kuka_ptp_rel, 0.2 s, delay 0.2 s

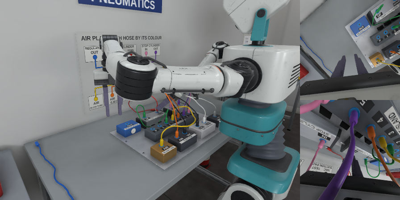R joints 99 13 -114 112 -140 59 94, 497 68 73, 62 34 -71, -47 88 1, 13. L joints 108 74 -95 101 -83 101 -1, 419 421 171, 0 1 -100, -46 -89 0, 36. Torso joints 370. Base. Camera -167 799 462, 67 -66 -33, -70 -71 1

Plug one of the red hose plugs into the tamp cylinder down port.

R: PTP_REL {A1 0.02, A2 0.02, A3 0.01, A4 0.05, A5 0.00, A6 0.02, A7 0.02}
R: GRIP(0.0)
